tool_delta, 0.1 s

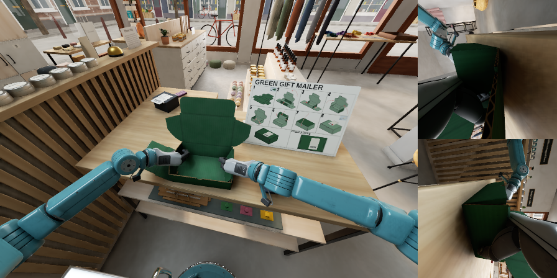R 91 477 335, 2 70 72, -98 -14 17, 20, tips 16 35 125, 22 70 126, 4 69 125. L -124 473 388, 18 54 83, -98 -1 22, 10, tips 15 -34 124, 21 -59 126, 4 -59 125. Base. Head 8 45. Camera 1328, 0 71 71, 100 0 0

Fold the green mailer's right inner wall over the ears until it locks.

R500500501500499500485t500509497i499493498m500499500 L502500502501498500499t500500500i500500500m500500500 B500500500
